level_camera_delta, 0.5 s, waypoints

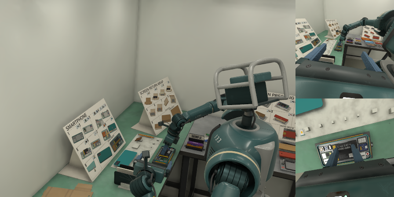R 145 896 1517, -29 95 9, 32 0 95, 40. L 72 682 1076, 27 10 96, 96 10 -28, 110. Base. Camera 936, 2 36 93, 100 -6 0

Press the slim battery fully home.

R499501501 B500500500
